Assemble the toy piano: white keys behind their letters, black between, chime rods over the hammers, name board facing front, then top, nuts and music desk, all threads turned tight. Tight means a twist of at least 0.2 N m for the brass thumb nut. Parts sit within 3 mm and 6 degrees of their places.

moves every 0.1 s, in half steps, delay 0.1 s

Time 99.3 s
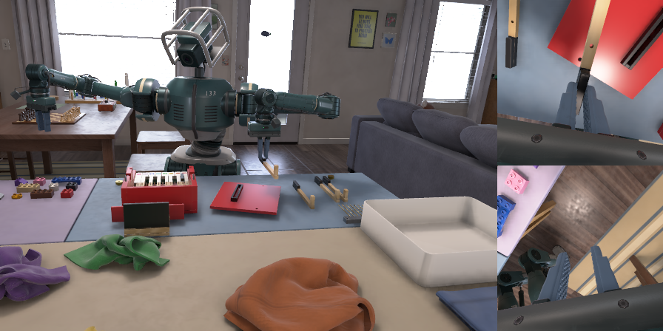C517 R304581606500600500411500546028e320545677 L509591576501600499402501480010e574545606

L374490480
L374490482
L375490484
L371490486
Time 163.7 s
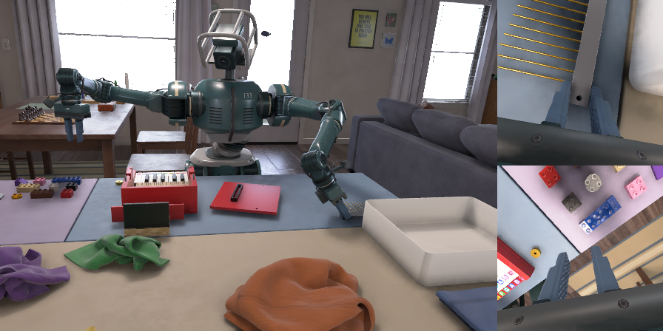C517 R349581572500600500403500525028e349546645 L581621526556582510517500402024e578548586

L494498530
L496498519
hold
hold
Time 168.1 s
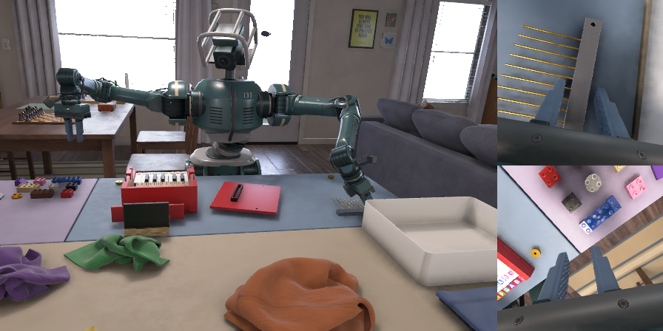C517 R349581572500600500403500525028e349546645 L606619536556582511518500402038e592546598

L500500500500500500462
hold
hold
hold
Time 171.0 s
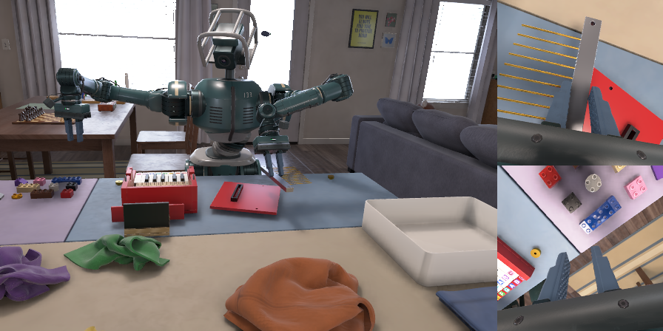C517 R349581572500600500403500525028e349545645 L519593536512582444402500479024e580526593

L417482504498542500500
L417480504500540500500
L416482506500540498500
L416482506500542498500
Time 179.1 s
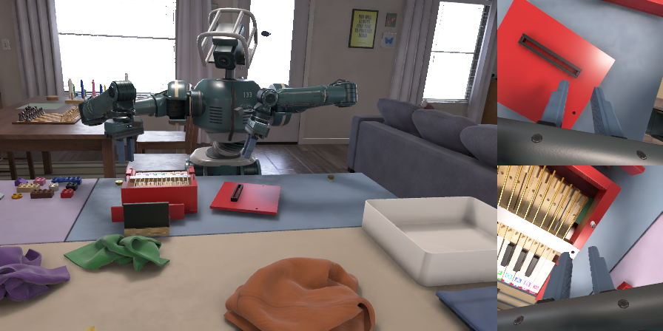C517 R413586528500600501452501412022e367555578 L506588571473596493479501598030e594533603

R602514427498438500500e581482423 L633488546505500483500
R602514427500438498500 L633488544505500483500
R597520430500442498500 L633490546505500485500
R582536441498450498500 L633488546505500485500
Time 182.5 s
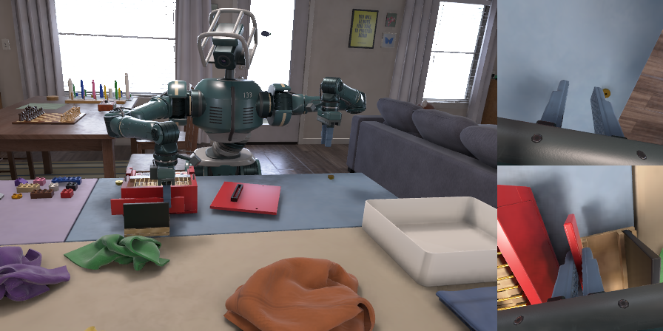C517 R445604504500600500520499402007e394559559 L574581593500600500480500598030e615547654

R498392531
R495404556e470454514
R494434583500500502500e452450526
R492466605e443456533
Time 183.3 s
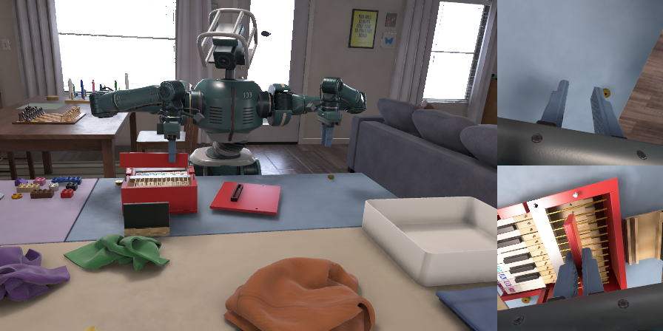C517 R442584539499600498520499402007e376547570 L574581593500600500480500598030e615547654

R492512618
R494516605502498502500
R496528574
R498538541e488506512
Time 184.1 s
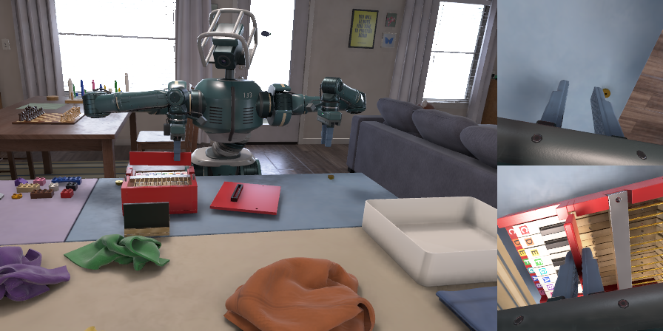C517 R441591562497600499521500402007e369549576 L574581593500600500480500598030e615547654

R500502500
R500504498
R498508498
R498508498
R500506500
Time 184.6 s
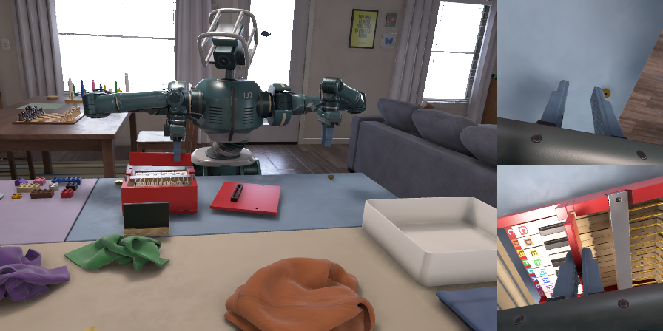C517 R441593561497600499520500402007e369549576 L574581593500600500480500598030e615547654

R500504500
R500506500
R502506500
R504506501
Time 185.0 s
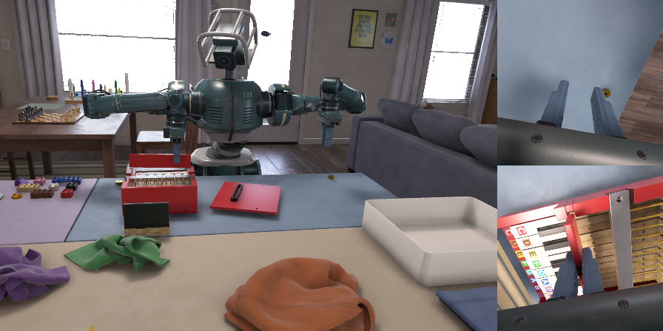C517 R441594561497600499521500402007e369550576 L574581593500600500480500598030e615547654

R504506501
R502506502
R502506500
R502506500
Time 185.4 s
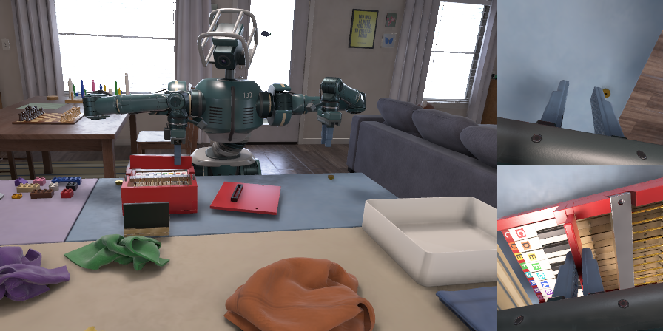C517 R441595561497600499521500402007e369550576 L574581593500600500480500598030e615547654

hold
R500504502500502500500
R500506502
R500508502500500500500
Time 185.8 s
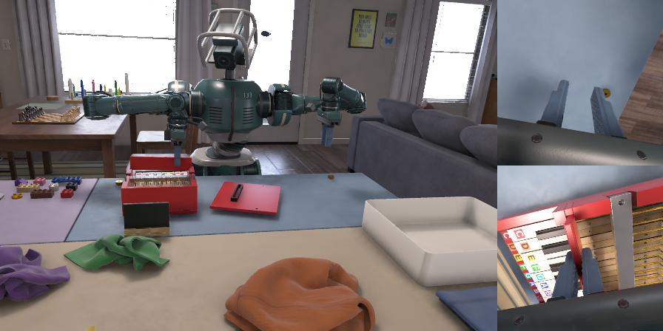C517 R441596561497600499520500402007e369551576 L574581593500600500480500598030e615547654

hold
R502502500
hold
hold
R500506500
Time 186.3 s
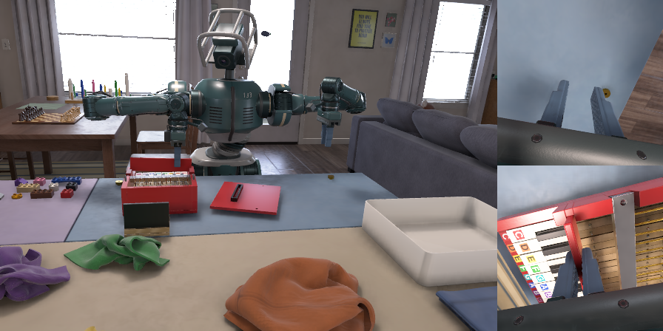C517 R441597562497600499520500402007e369551576 L574581593500600500480500598030e615547654

R500514500500500498500
R500524500502500498500
R500528500501500496500
R500530500
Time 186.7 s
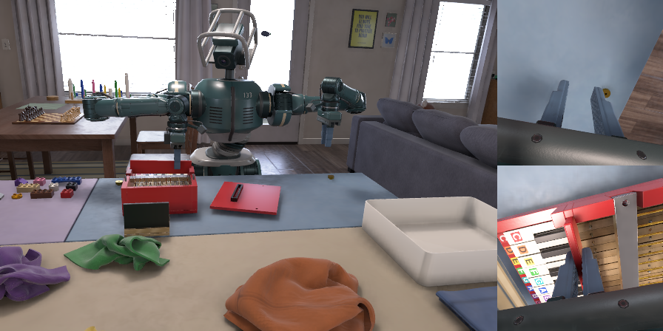C517 R441600562498600500520500402007e368553577 L574581593500600500480500598030e615547654

R500528500500500498500
R500522500
R500512500
R500506500
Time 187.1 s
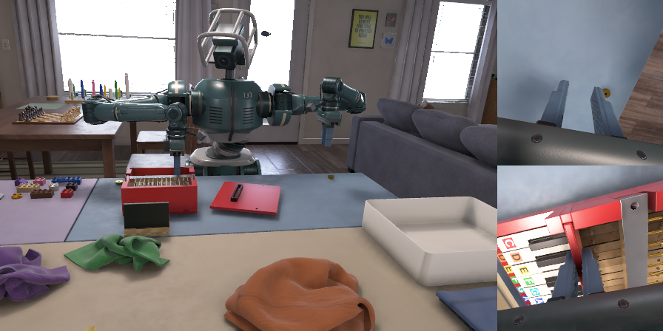C517 R441605562500600500520500402007e368555578 L574581593500600500480500598030e615547654

R500502500500500500500
hold
hold
R500502500500500500510
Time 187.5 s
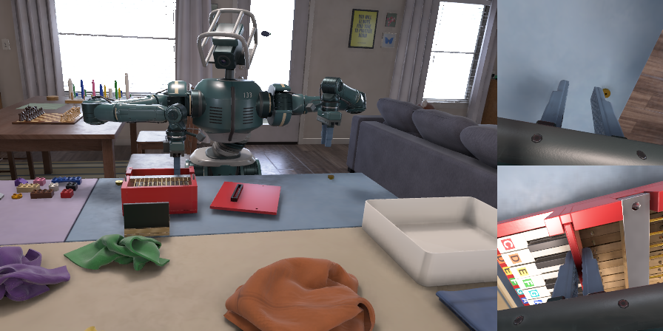C517 R441606562500600500520500402007e367555578 L574581593500600500480500598030e615547654

R500502500500500500509
hold
hold
hold
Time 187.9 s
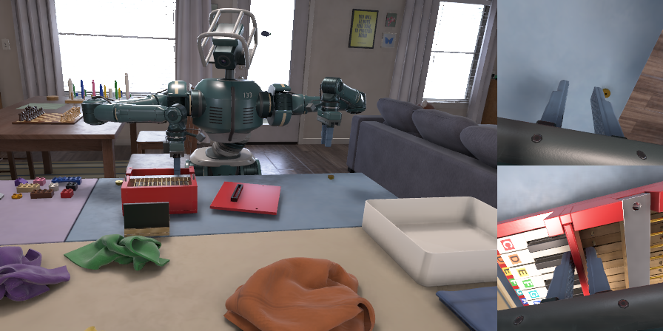C517 R441606562500600500520500402016e367555578 L574581593500600500480500598030e615547654

hold
hold
R502470500500498500500
R510442498500494500500
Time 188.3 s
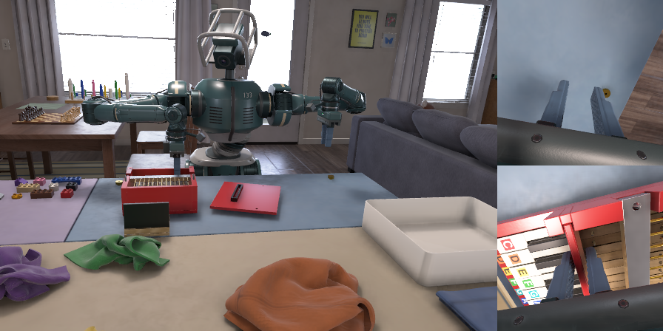C517 R441604562500600500521500402016e368554578 L574581593500600500480500598030e615547654

R536426495500478500500
R564432492500458500519
R590462489500440502500e586476430
R604494488500432502500
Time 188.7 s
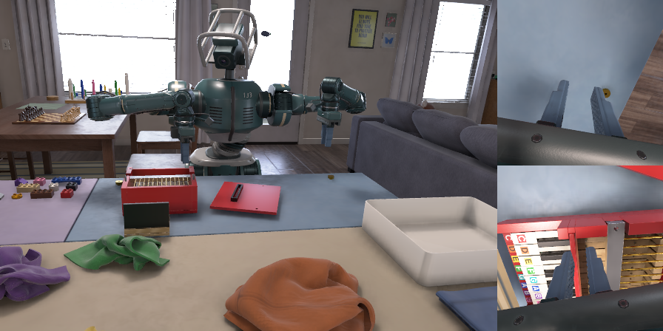C517 R453591560500600500546500411026e379549568 L574581593500600500480500598030e615547654

R614514488500426500500
R614522488500426498500
R612524489500426498500
R610524487500428500500
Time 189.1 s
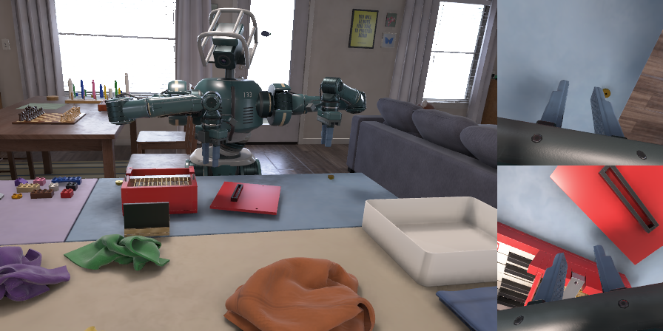C517 R479595557500600500588500453035e402551556 L574581593500600500480500598030e615547654

R604532488500434500500
R588544489500444498500
R556552493500462498500
R526552495500482498500
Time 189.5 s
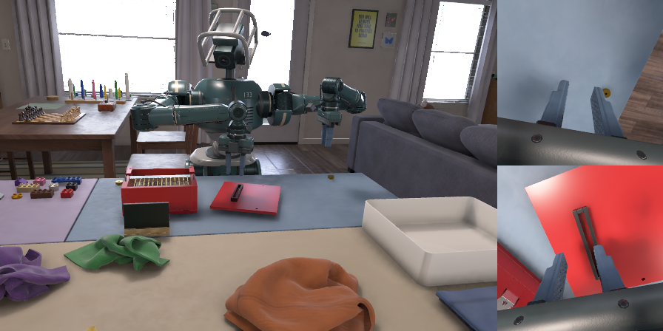C517 R495604556499600500599501486035e420555553 L575581593500600500480500598030e615547654

R506534497
R500514500
R500502500
R500500500500500500500
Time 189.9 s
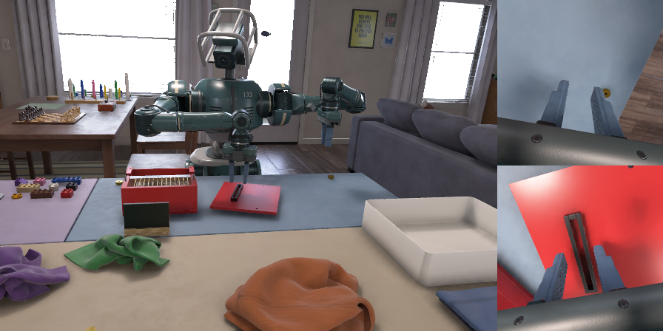C517 R495607556500600500599500486035e420557553 L574581593500600500480500598030e615547654

hold
R500504498
R498520492
R498536488
R498542490
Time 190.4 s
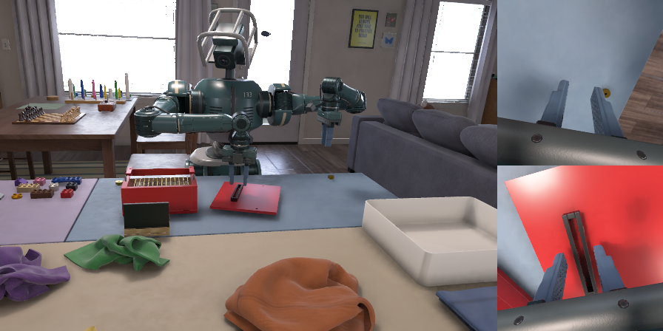C517 R495611554500600500599500487035e420559553 L574581593500600500480500598030e615547654

R499538494
R500522498
hold
hold
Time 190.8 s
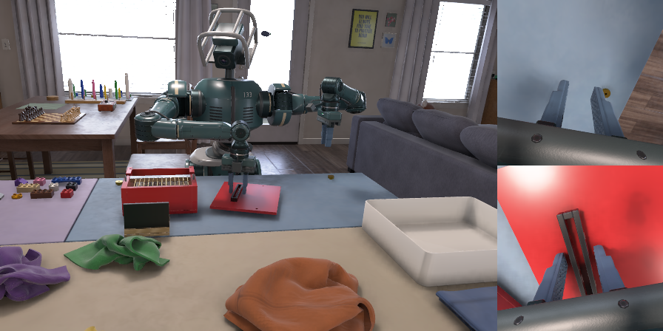C517 R495616553500600500599500486035e420561553 L574581593500600500480500598030e615547654

R500500500500500500465
hold
hold
hold
hold
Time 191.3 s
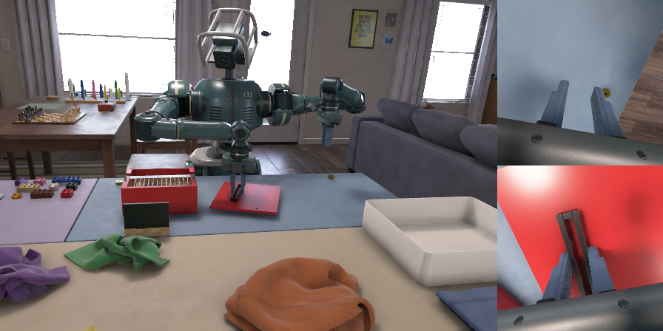C517 R495616553500600500599500486022e420561553 L574581593500600500480500598030e615547654

hold
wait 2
R500468500
R500432500
R498396498498502498500
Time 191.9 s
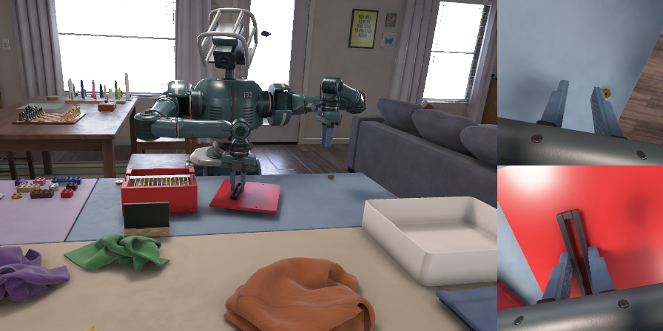C517 R495610553500600500599501486022e420558553 L574581593500600500480500598030e615547654

R487380498498508498500
R463386497500522500500
R436408494500536500500e443450509
R417444492500546500500e423466515
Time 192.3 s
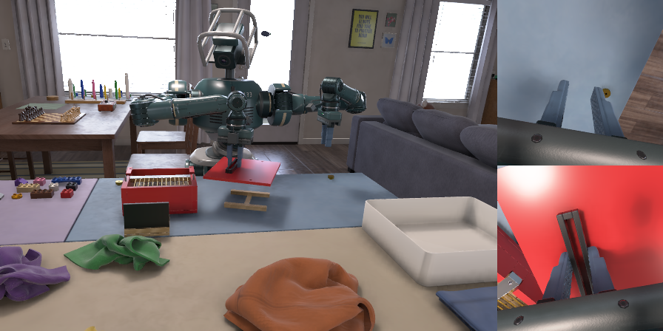C517 R488588553500600500596500472022e414547554 L575581593500600500480500598030e615547654

R411472491500550500500
R411494493500550500500
R413502492500550500500
R411506493500552500500
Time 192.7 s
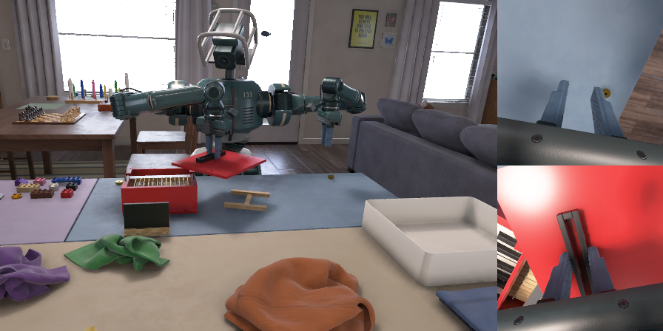C517 R469585551500600500580500440022e396546558 L574581593500600500480500598030e615547654

R409506493500550500500
R409504491500550500500
R411504491500550500500
R413504492498550500500
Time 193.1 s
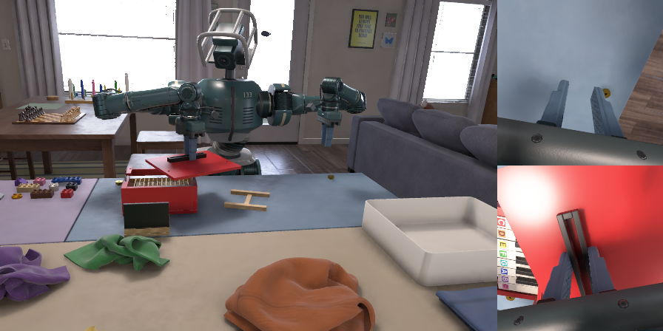C517 R450586549500600501552500414022e379548568 L574581593500600500480500598030e615547654

R415506492498548500500
R426510494500542500500
R440512495500534502500
R467508498498518502500
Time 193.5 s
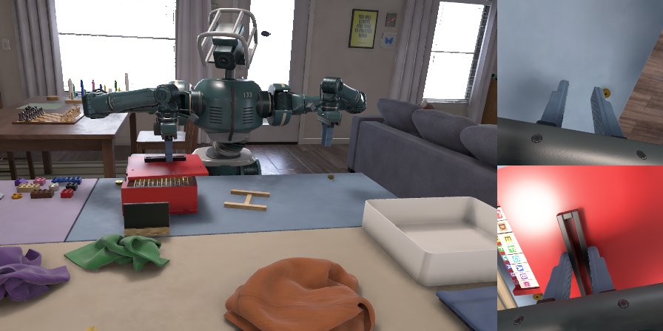C517 R434588548500600500523500403022e367550578 L574581593500600500480500598030e615547654

R489502498498506500500
hold
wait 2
R500500502
R500504502
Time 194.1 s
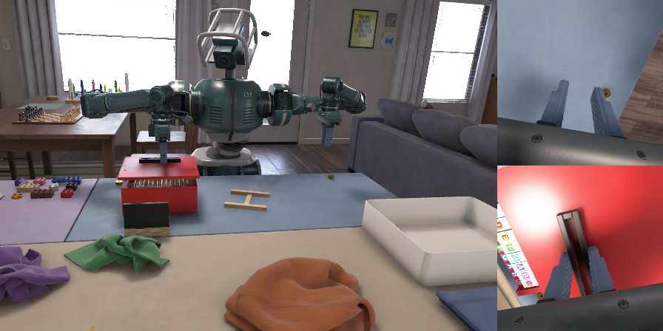C517 R433589548500600500520500402022e366550580 L574581593500600500480500598030e615547654

R500508500
R502508500500502500500
R500506500
R498504500
